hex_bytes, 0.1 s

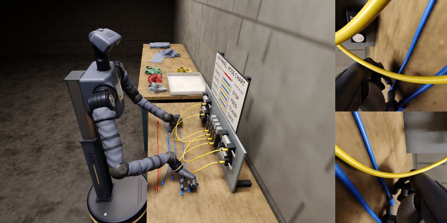R 140 986 685, 5 74 -67, 100 0 7, 11, tips 17 29 106, 18 65 108, 6 43 74, -10 40 66, -22 40 59. L 84 982 1340, -14 73 66, -98 0 -21, 4, tips 16 -33 105, 19 -61 107, 6 -43 73, -10 -40 65, -21 -39 59. Base. Camera 989, 1 54 84, 100 -1 0

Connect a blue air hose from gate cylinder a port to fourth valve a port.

8017FC806800800800E29800800800800800800800800800800800800800800800805805807800800800EC1800800800800800800800800800800800800800800800800800800
